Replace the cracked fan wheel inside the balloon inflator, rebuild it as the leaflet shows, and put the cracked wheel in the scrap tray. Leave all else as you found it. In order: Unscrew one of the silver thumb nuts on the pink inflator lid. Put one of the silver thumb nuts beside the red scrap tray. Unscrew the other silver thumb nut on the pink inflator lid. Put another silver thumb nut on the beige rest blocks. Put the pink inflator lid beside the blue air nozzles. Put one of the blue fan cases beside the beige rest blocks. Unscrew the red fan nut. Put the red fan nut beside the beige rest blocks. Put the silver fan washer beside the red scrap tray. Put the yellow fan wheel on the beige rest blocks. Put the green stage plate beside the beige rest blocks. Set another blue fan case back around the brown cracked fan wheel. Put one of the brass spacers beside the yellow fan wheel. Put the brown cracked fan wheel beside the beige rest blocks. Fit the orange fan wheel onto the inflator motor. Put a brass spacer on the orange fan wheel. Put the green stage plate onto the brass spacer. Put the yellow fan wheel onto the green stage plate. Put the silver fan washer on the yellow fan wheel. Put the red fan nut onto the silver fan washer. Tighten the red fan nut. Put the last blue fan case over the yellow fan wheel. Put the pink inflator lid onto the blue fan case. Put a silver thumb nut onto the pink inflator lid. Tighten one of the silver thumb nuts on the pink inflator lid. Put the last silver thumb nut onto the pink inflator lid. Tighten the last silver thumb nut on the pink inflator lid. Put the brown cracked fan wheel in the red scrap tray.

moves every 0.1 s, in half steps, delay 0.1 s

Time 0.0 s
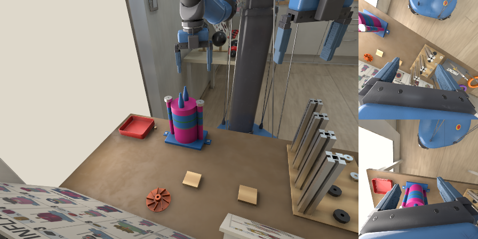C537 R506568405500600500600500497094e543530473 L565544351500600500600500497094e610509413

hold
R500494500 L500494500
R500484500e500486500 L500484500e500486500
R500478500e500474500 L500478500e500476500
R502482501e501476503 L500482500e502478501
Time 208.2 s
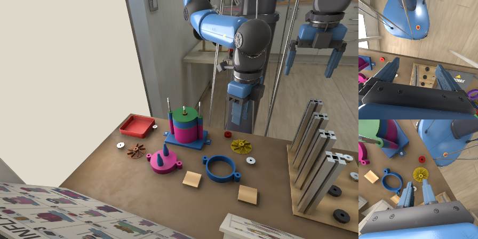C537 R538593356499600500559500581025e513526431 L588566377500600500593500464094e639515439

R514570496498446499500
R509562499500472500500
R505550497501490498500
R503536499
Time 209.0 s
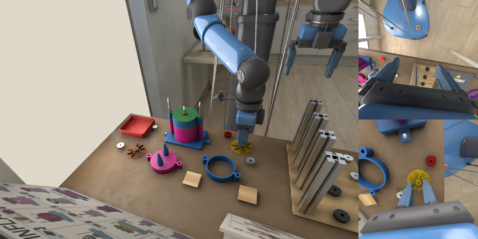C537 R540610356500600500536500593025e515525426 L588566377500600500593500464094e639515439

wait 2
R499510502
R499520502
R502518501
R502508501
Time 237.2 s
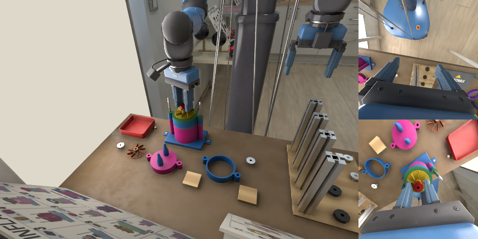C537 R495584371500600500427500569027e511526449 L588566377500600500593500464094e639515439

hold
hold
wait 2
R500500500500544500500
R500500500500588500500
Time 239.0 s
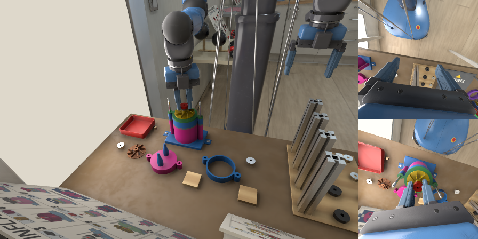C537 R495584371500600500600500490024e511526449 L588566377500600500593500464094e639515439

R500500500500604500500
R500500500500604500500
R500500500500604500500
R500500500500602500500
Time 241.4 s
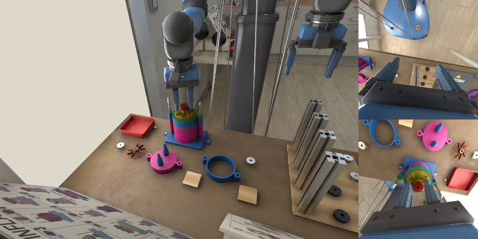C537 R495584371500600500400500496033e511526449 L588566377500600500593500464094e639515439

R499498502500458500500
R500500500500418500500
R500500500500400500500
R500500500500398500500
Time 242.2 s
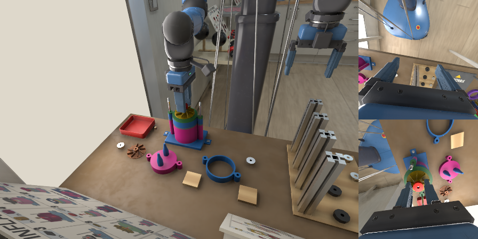C537 R495584371500600500486500401033e511526449 L588566377500600500593500464094e639515439

R500500500500398500500
R499498502500396500500
R499498502500398500500
R500500500500398500500
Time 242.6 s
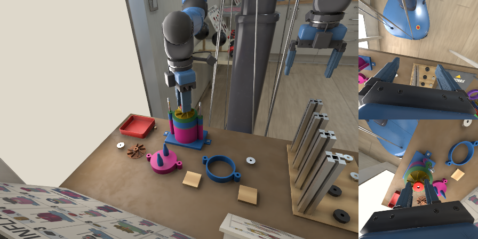C537 R495584371500600500552500414033e511526450 L588566377500600500593500464094e639515439

R500500500500396500500
R500500500502396501500
R502500501502398501500
R500500500500398500500
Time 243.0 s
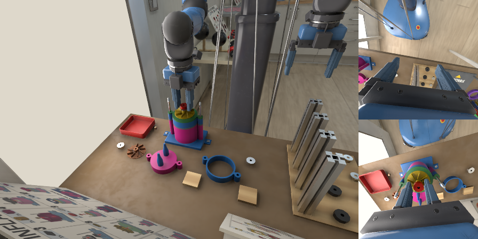C537 R495584371500600500597500476033e511526449 L588566377500600500593500464094e639515439

R500500500500396500500
R500498500500398500500
R500498500500398500500
R500500500500398500500
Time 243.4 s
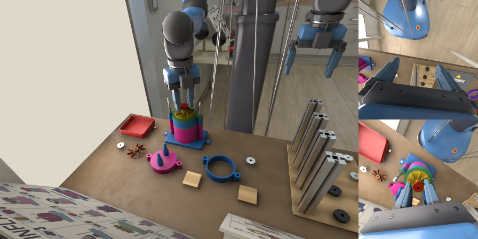C537 R495584371500600500585500552033e511526449 L588566377500600500593500464094e639515439

R500500500500396500500
R500500500500396500500
R500500500500398500500
R500500500500398500500
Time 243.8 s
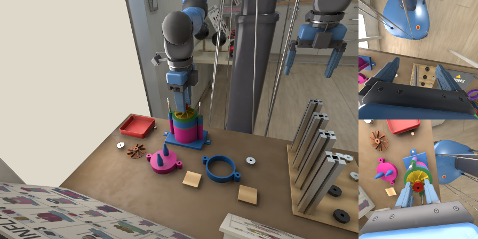C537 R495584371500600500514500599033e511526449 L588566377500600500593500464094e639515439

R500500500500396500500
R500500500500398500500
R500498500500398500500
R500498500500404500500
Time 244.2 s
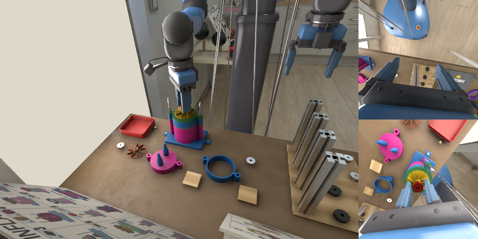C537 R495584371500600500448500585033e511526449 L588566377500600500593500464094e639515439

R500500500500440500500
R500500500
hold
R500500500500500500487
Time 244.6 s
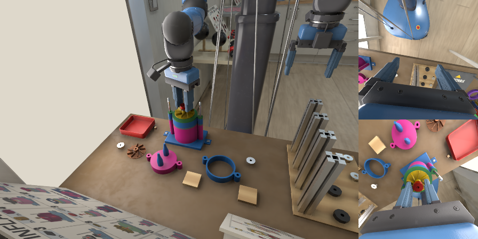C537 R495584371500600500427500569033e511526449 L588566377500600500593500464094e639515439

R500500500
hold
hold
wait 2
R500500500498544499500
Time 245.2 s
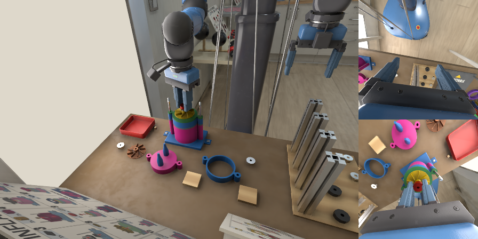C537 R495584371500600501427500569024e511526449 L588566377500600500593500464094e639515439

R500500500500588500500
R500500500500602500500
R500500500500602500500
R500500500500604500500
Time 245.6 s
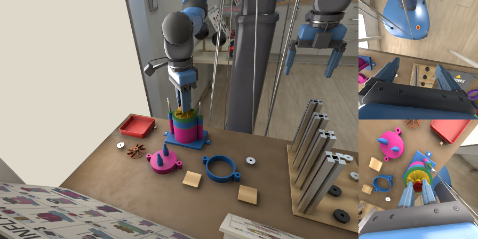C537 R495584371500600500481500598024e511526449 L588566377500600500593500464094e639515439

R500500500500602500500
R500500500499602502500
R500500500500604500500
R500500500500604500500
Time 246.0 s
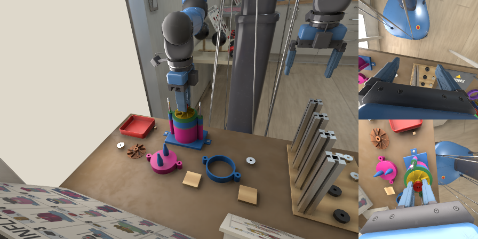C537 R495584371500600500556500583024e511526449 L588566377500600500593500464094e639515439

R500500500500602500500
R500500500500602500500
R499500502500602500500
R499500502500602500500
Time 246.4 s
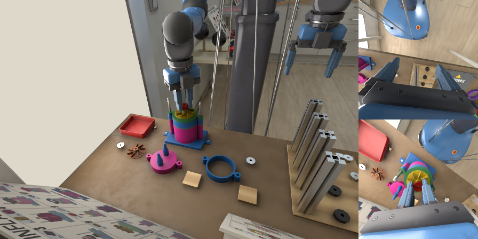C537 R495584371500600500598500520024e511526449 L588566377500600500593500464094e639515439

R499500502502604501500
R500500500502604501500
R500500500500604500500
R499500502500602500500
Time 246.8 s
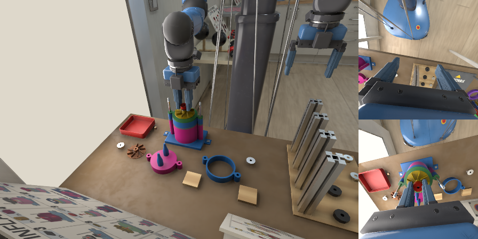C537 R495584371500600500583500444024e511526449 L588566377500600500593500464094e639515439

R499500502500602500500
R500500500500604500500
R500500500500604500500
R500500500500602500500
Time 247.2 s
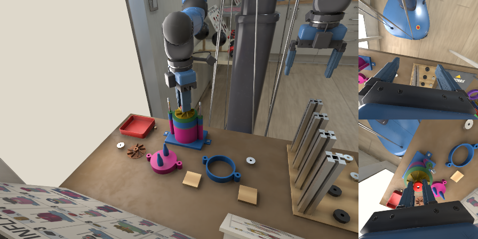C537 R495584371500600500519500402024e511526449 L588566377500600500593500464094e639515439

R500500500500602500500
R500500500500604500500
R500500500500602500500
R500500500500602500500
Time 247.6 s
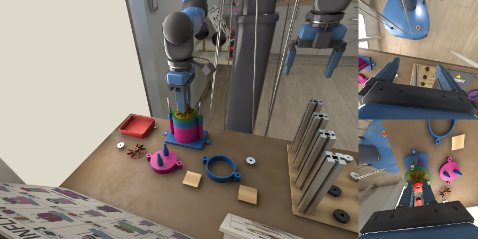C537 R495584371500600500444500417024e511526449 L588566377500600500593500464094e639515439

R500500500500604500500
R500500500500604500500
R500500500500596500515
R500500500500560500509
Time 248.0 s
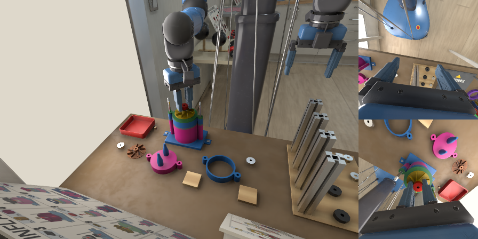C537 R495584371500600500402500480024e511526449 L588566377500600500593500464094e639515439

hold
hold
hold
R500498500
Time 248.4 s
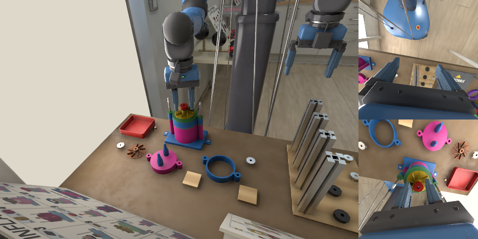C537 R495584371500600500400500497033e511526449 L588566377500600500593500464094e639515439

R500498500500494500500
R500500500500458500500
R500500500500418500500
R500500500500400500500
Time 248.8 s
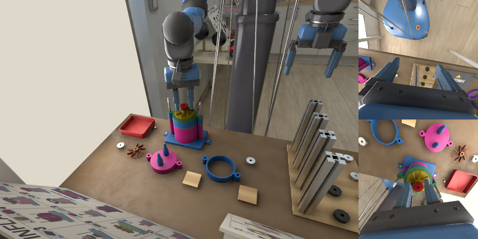C537 R495584371500600500403500475033e511526449 L588566377500600500593500464094e639515439

R499500502500396500500
R499500502500396500500
R500498500500398500500
R500498500500398500500
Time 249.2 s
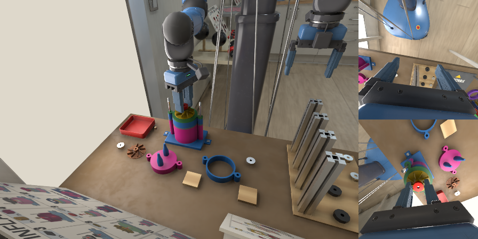C537 R495584371500600500449500414033e511526449 L588566377500600500593500464094e639515439

R500500500500396500500
R500500500502396501500
R500500500502398501500
R500500500500398500500
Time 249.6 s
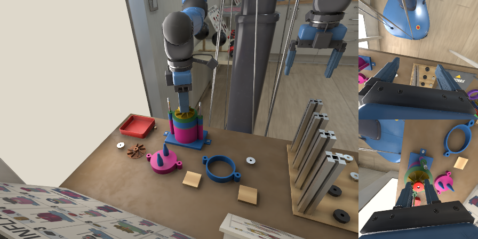C537 R495584371500600500525500403033e511526449 L588566377500600500593500464094e639515439

R500500500500398500500
R500500500500398500500
R500500500500398500500
R500500500500398500500
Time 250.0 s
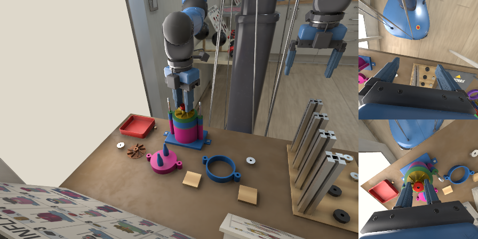C537 R495584371500600500586500449033e511526449 L588566377500600500593500464094e639515439

R500498500500396500500
R500498500500396500500
R500500500500398500500
R500500500502398501500
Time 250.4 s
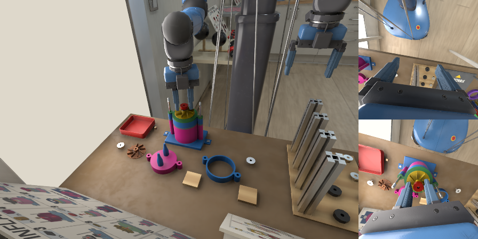C537 R495584371500600500597500525033e511526449 L588566377500600500593500464094e639515439

R500500500500396500500
R500500500500396500500
R500500500500398500500
R500498500500398500500
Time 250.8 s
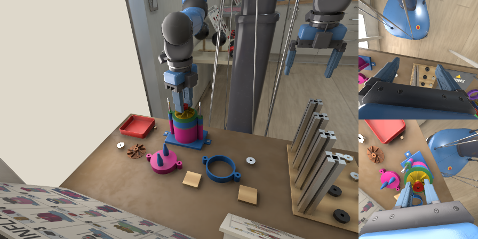C537 R495584371500600500551500586033e511526449 L588566377500600500593500464094e639515439

R500498500500398500500
R500500500500398500500
R500500500500396500500
R500500500498396499500
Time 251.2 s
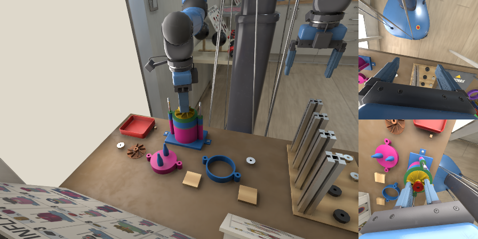C537 R495584371500600501475499597033e511526449 L588566377500600500593500464094e639515439

R500500500498404499500
R500500500500442500500
R500498500500480500500
hold
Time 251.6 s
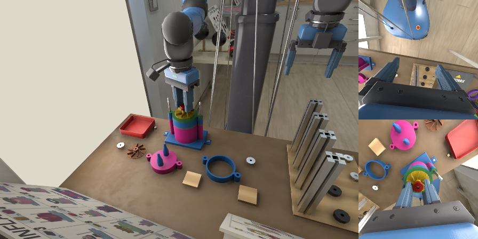C537 R495584371500600500428500569033e511526449 L588566377500600500593500464094e639515439

R500500500500500500487
hold
hold
hold
hold
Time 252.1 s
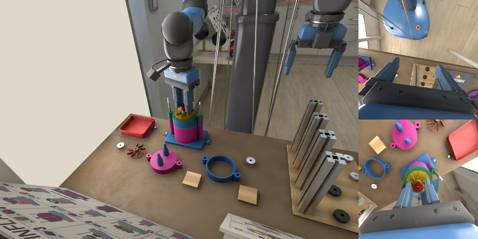C537 R495584371500600500427500568027e511526449 L588566377500600500593500464094e639515439

hold
hold
hold
R500500500500544500500
R500500500500588500500
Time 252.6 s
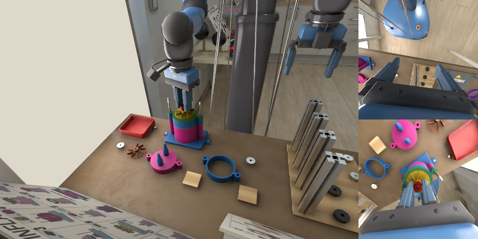C537 R495584371500600500437500578024e511526449 L588566377500600500593500464094e639515439

R500500500500602500500
R500500500500602500500
R500500500500604500500
R500500500500604500500
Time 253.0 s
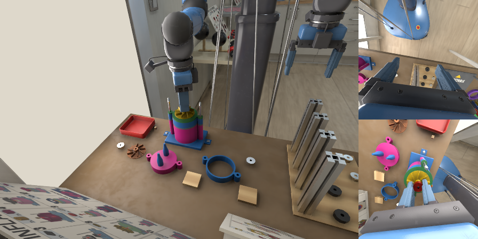C537 R495584371500600500510500599024e511526449 L588566377500600500593500464094e639515439

R500500500500602500500
R500500500500602500500
R500500500500602500500
R500500500500602500500
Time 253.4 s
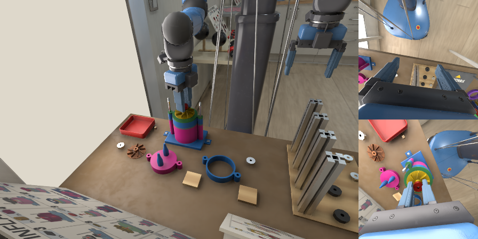C537 R495584371500600500577500564024e511526449 L588566377500600500593500464094e639515439

R500500500500604500500
R500500500500604500500
R500500500500604500500
R500500500500602500500
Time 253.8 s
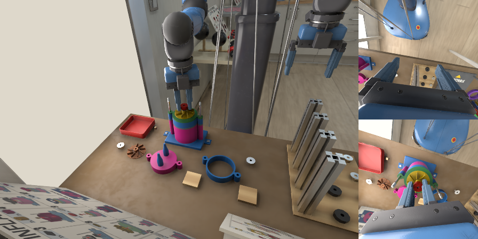C537 R495584371500600500599500490024e511526449 L588566377500600500593500464094e639515439

R500500500500602500500
R500500500500602500500
R500500500500604500500
R500500500500604500500
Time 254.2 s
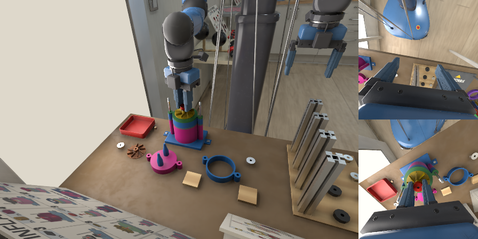C537 R495584371500600500563500423024e511526449 L588566377500600500593500464094e639515439

R499500502500602500500
R499500502500602500500
R500500500500604500500
R500500500500604500500
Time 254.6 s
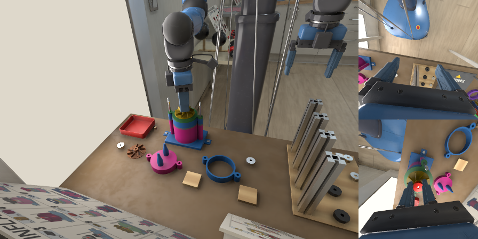C537 R495584371500600500490500401024e511526449 L588566377500600500593500464094e639515439

R500500500500602500500
R500500500500602500500
R500500500500604500500
R500500500500604500500
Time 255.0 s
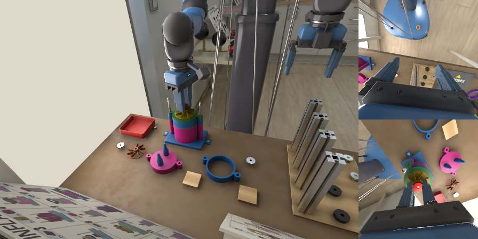C537 R495584371500600500423500437024e511526449 L588566377500600500593500464094e639515439

R500500500500602500500
R500500500500596500515
R500500500500560500509
hold
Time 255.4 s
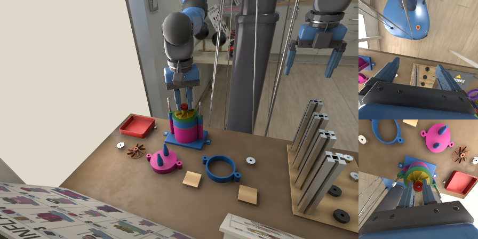C537 R495584371500600500400500496024e511526449 L588566377500600500593500464094e639515439

hold
R500500500500492500500
R500500500500456500500
R500498500500418500500
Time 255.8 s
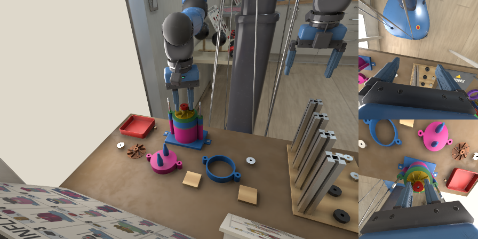C537 R495585371500600500401500483033e511526449 L588566377500600500593500464094e639515439

R500498500500402500500
R500500500500398500500
R500500500500396500500
R500500500500396500500
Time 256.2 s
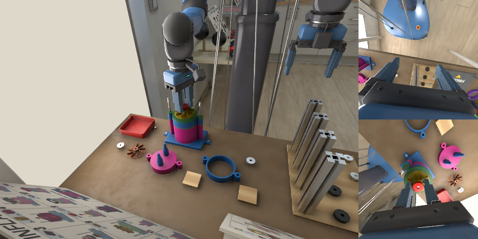C537 R495584371500600500441500419033e511526449 L588566377500600500593500464094e639515439

R499500502500398500500
R499500502500398500500
R500498500500398500500
R500498500500396500500
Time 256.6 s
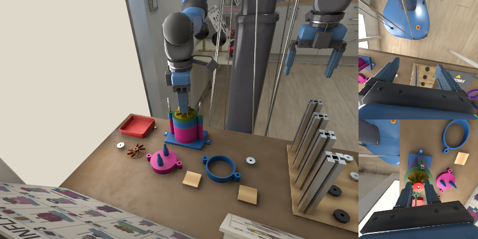C537 R495584371500600500515500401033e511526449 L588566377500600500593500464094e639515439

R500500500500396500500
R500500500500398500500
R500500500500398500500
R500500500500396500500
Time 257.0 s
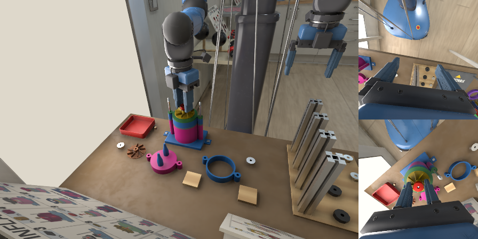C537 R495584371500600500581500441033e511526449 L588566377500600500593500464094e639515439

R502500501502398501500
R500500500502398501500
R500500500500398500500
R500500500500396500500
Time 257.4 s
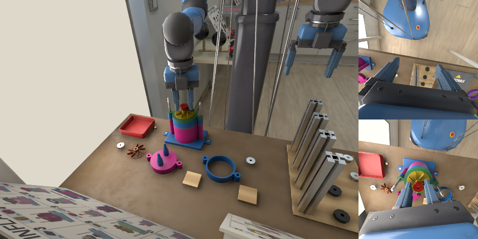C537 R495584371500600500599500515033e511526449 L588566377500600500593500464094e639515439

R500498500500396500500
R500498500500404500500
R500500500500440500500
hold
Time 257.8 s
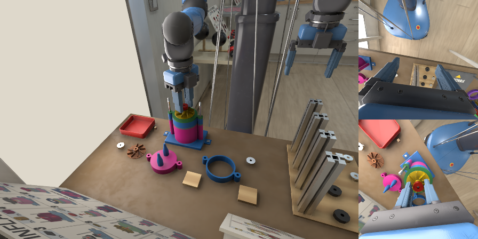C537 R495584371500600500569500572033e511526449 L588566377500600500593500464094e639515439

hold
R500500500500500500484
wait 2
R500498500
hold
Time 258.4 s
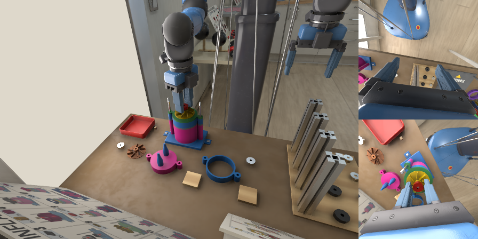C537 R495585371500600500568500573024e511526449 L588566377500600500593500464094e639515439

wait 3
R500498500500500500490
hold
hold
R500496500
hold
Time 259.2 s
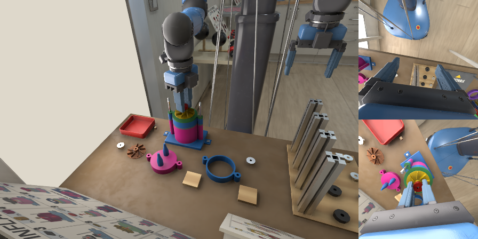C537 R495584371500600500568500573023e511526449 L588566377500600500593500464094e639515439

hold
hold
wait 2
R500498500500542500500
R500498500500586500500
